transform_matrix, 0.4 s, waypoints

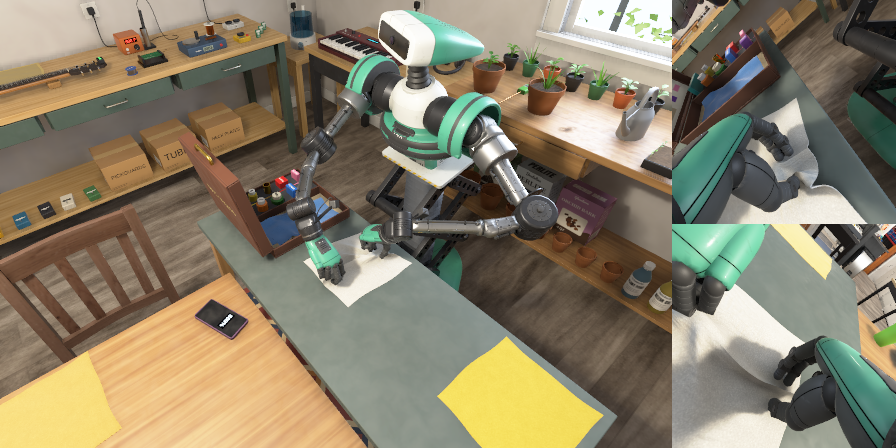R 550 152 795, 1 -1 -100, 0 100 -1, 22, tips 15 28 124, 24 65 125, 6 66 125, -9 40 66, -22 39 59. L 385 171 794, -1 -1 -100, 1 100 -1, 25, tips 15 -26 123, 23 -65 124, 6 -67 124, -10 -41 58, -21 -40 52. Base. Camera 996 784 1717, -44 -59 -68, -78 63 -4
right matrix: -1.000 0.004 0.011 0.550 0.004 1.000 -0.013 0.152 -0.011 -0.013 -1.000 0.795; gripper: 0.022; thumb: 0.015 0.028 0.124; index: 0.024 0.065 0.125; middle: 0.006 0.066 0.125; ring: -0.009 0.040 0.066; little: -0.022 0.039 0.059
left matrix: -1.000 0.005 -0.006 0.385 0.005 1.000 -0.013 0.171 0.005 -0.013 -1.000 0.794; gripper: 0.025; thumb: 0.015 -0.026 0.123; index: 0.023 -0.065 0.124; middle: 0.006 -0.067 0.124; ring: -0.010 -0.041 0.058; little: -0.021 -0.040 0.052
base: 0.000 0.000 0.000

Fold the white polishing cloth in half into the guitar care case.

right gripper: 0.023; thumb: 0.015 0.029 0.125; ring: -0.009 0.040 0.065; little: -0.021 0.039 0.059
left matrix: -1.000 0.006 -0.006 0.385 0.006 1.000 -0.020 0.171 0.006 -0.020 -1.000 0.796; gripper: 0.013; thumb: 0.016 -0.033 0.123; index: 0.023 -0.060 0.124; middle: 0.006 -0.063 0.124; ring: -0.010 -0.041 0.056; little: -0.022 -0.041 0.051
